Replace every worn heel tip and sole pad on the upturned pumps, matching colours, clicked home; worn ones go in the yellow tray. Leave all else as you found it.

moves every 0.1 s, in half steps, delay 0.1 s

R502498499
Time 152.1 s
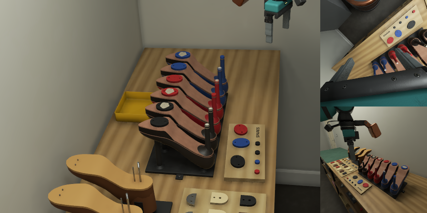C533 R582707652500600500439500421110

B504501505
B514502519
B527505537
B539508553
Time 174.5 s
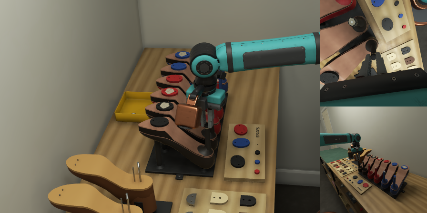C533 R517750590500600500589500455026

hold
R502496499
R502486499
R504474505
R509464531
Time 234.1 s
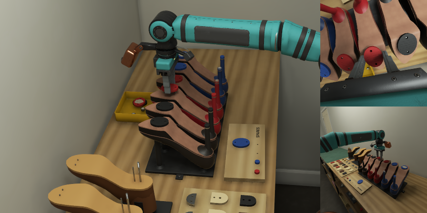C533 R489746642500600500469500405046

R502500499
hold
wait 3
R502502499
R502506499
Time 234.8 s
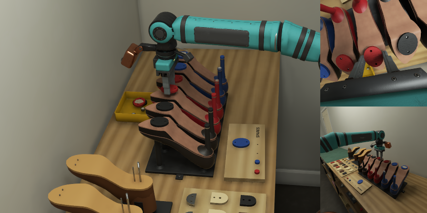C533 R489746642500600500469500405046

R502510499
R502512499
R502512499
R502510499
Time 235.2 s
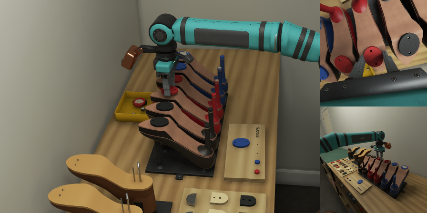C533 R489748642500600500469500405046

hold
hold
hold
R502500499500502500510
R502498499
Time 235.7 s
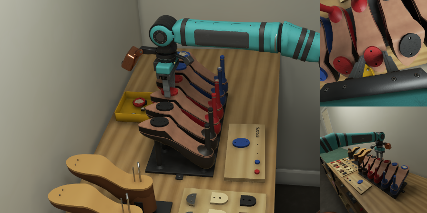C533 R489749642500600500469500405046

hold
hold
R502494499
R502486499
R502476499
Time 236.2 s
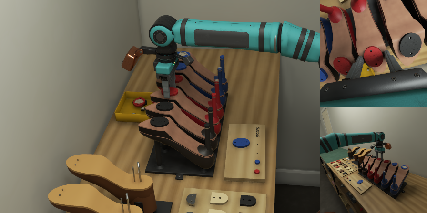C533 R489749642500600500468500405056

R502476499
hold
hold
R500496500
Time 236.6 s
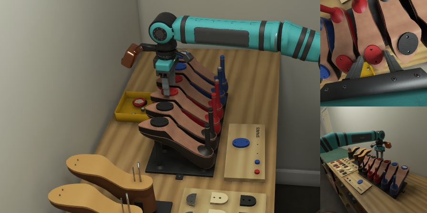C533 R489746642500600500468500405056

R500496500500500500460
hold
hold
hold
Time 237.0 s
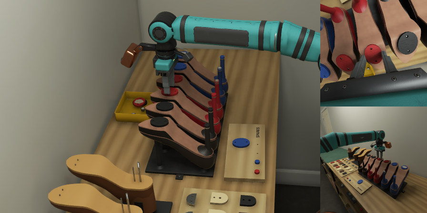C533 R489746642500600500468500405020

R501500498
R501506498
R502512499
R502518499
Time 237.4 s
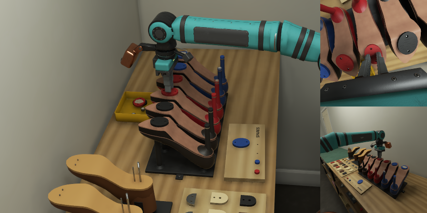C533 R489746642500600500468500405016

R502522499
R502526499
R502532499
R502534499
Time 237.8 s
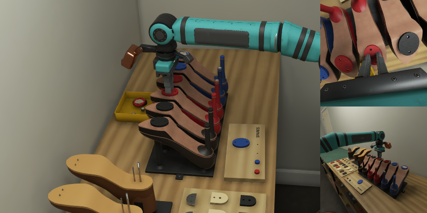C533 R489748642500600500468500405016

hold
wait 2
R502510499
R506490500
R527476507500502500500
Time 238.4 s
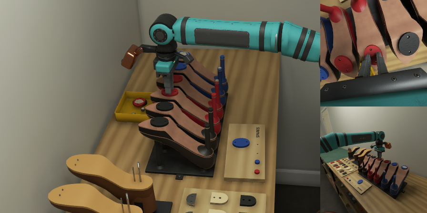C533 R489748642500600500468500405016

R555464518500504500500
R593450530501508502500
R623446541501512502513
R644460547500514500500
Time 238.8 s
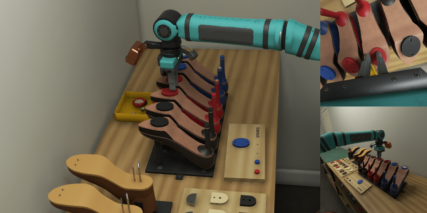C533 R495744644500600500467500406016

R653474549500516500500
R646492549500516500500
R633502544500514500500
R603518534502510499500
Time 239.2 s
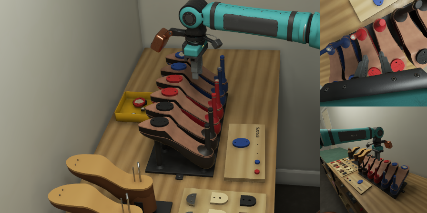C533 R517739651499600500459499409029

R572528522501508498500
R542526511
hold
hold
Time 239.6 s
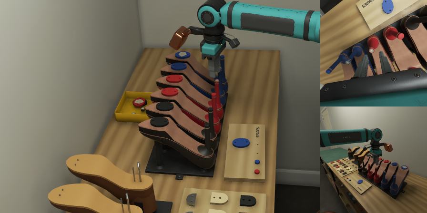C533 R530743656500600500455500411029

hold
hold
R501514498
R501528498
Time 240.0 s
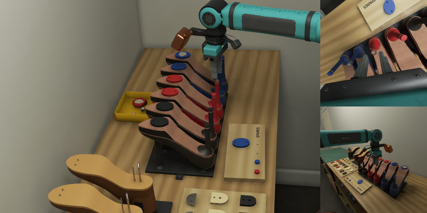C533 R531744656500600500454500411029

R502536499
R502534499
R502522499
R501514498
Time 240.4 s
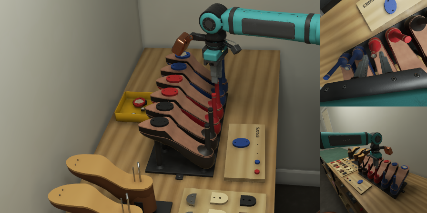C533 R531749656500600500454500411029

hold
hold
hold
R502498499500500500471
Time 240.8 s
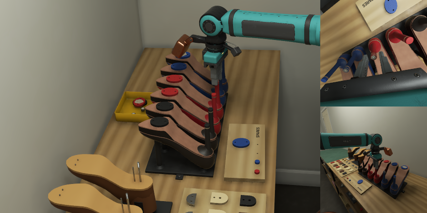C533 R531751656500600500454500411029

hold
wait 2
R502492499
R502484499
R502474499
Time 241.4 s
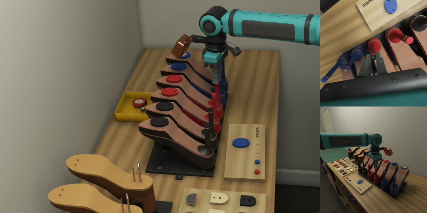C533 R531751656500600500454500411014

R502464499
R502456499
R502458499
R501470498
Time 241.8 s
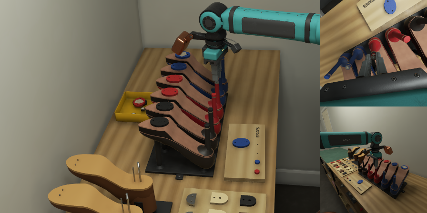C533 R531747656500600500454500411014

hold
R501490498
hold
hold
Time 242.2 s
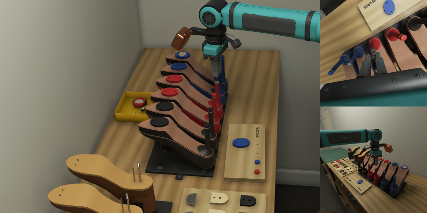C533 R531743656500600500454500411014

hold
R474486505501514502500
R443474512501530502500
R403462523500550500500
R373460529500564500500
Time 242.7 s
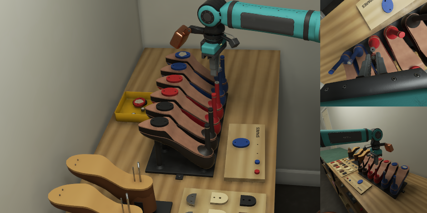C533 R528742657500600500450500414014

R354466534500574500500
R346476534500580500500
R342486535500582500500
R342494535500582500500
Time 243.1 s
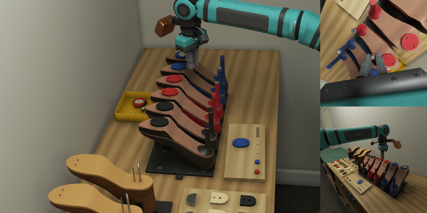C533 R505736662500600500419500441014

R342506535501582502500
R344522535501582502500
R351554533501578502500
R363586530500570500500
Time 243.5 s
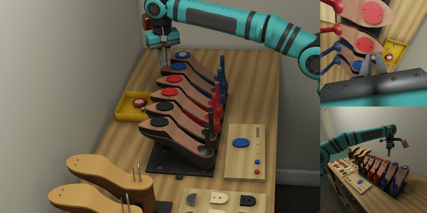C533 R483737668500600500403500476014

R385618526500560500500
R406638520500548500500
R433654514500534500500
R457662508501522502500
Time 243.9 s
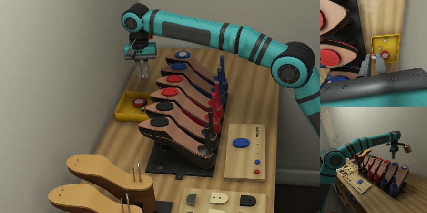C533 R464752672500600500401500510014

R476662504501514502500
R490652501
R498628499
R501600498
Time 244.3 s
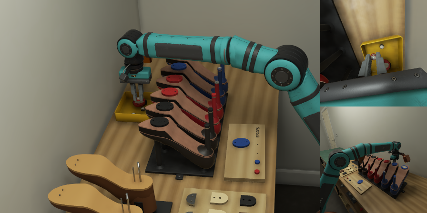C533 R458780674500600500402500521014

R501562498
hold
hold
R502500499
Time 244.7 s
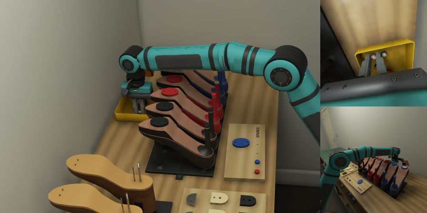C533 R458790673500600500402500521014

hold
hold
R502496499500500500510
R502496499500500500509
hold
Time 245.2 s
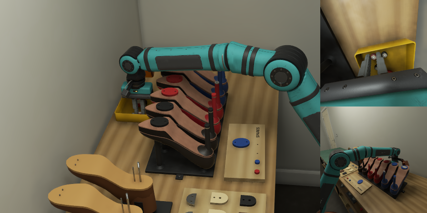C533 R458791673500600500402500521024

hold
R501480498
R501450498
R501408498
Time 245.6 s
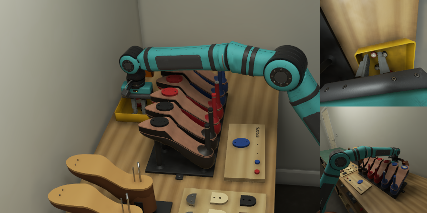C533 R458790674500600500402500521023

R502370499
R503348497500500500506
R507346494
R518352483
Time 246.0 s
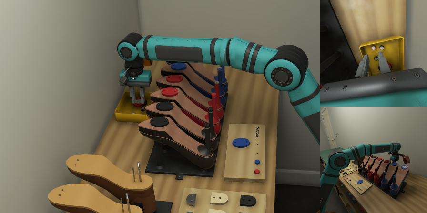C533 R458771673500600500402500521029

R535356468
R553364450
R569378435
R584404421
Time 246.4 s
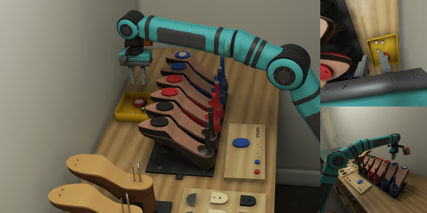C533 R463750669500600500402500521029

R599432406
R611456392
R623476383
R629488379
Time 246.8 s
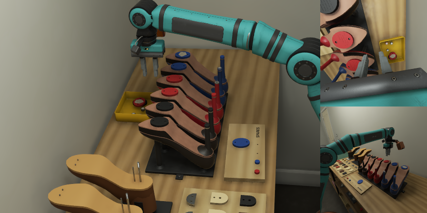C533 R475740657500600500402500521029

R632496376
R632498376
R634498376
R634498376
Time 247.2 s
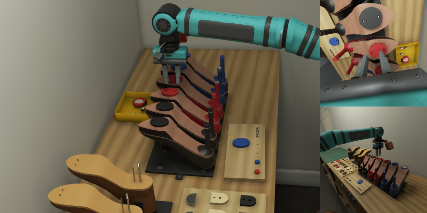C533 R495739638500600500402500521029

R634498376
R634498376
R632500376
R625504382
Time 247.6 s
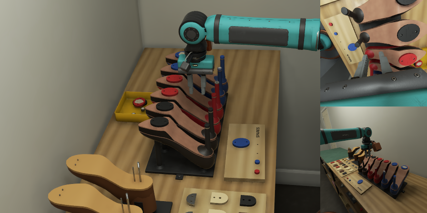C533 R515739619499600500402499521029

R614506394
R597520409
R579544426
R568578438
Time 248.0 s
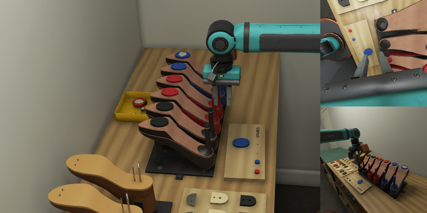C533 R532740602499600500402499521029

R565610441
R566632438
R569644435
R569644435
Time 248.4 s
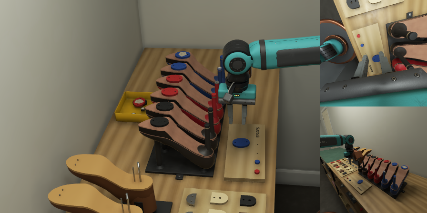C533 R544757591500600500402500521029

R568640440
R556624449
R542604464
R525574479
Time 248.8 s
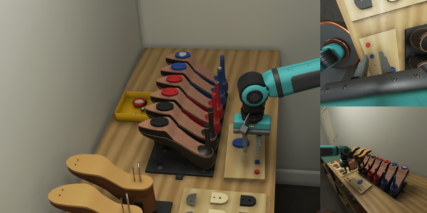C533 R552776582500600500402500521029

R514544490
hold
hold
R502500499
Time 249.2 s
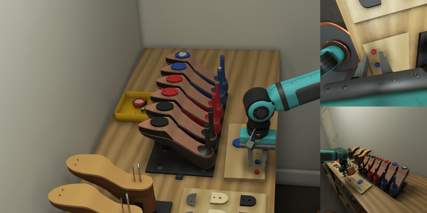C533 R555786580500600500402500521029

hold
hold
R500512500
R500526500
R500536500
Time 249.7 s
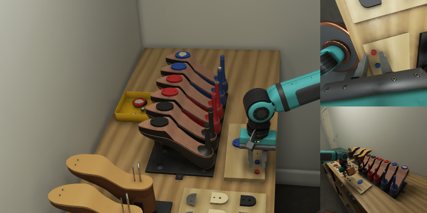C533 R555787580500600500402500521029

R502534499
R502524499
hold
hold
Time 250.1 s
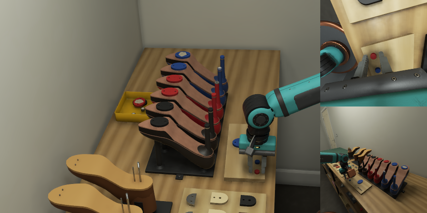C533 R555792580500600500402500521029

hold
R502500499500500500471
hold
hold
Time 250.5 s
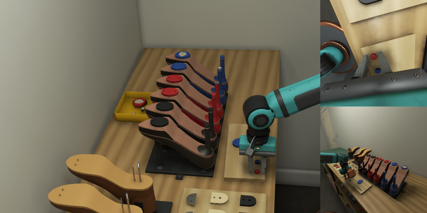C533 R555793580500600500402500521017

hold
R502496499
R502488499
R502478499
R502464499
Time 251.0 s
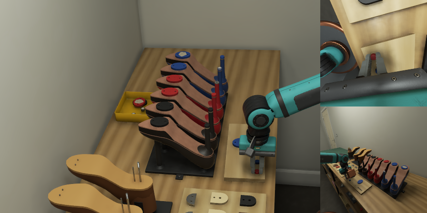C533 R555792580500600500402500521014

R502458499
R500464500
hold
hold
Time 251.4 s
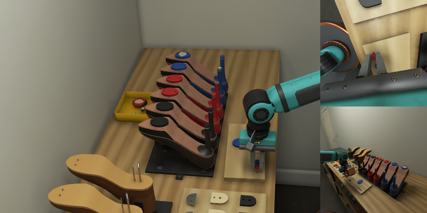C533 R555787580500600500402500521014

hold
hold
R497478519
R489456542
R478426572
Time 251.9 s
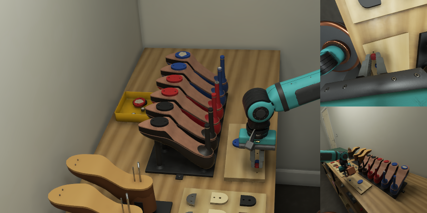C533 R555786580500600500402500521014

R471404591
R467390607
R467384613
R465382615
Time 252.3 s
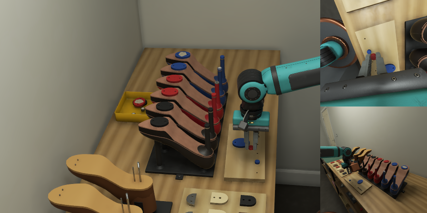C533 R550771594500600499402500521014

R466380617
R464380618
R464380618
R463388622
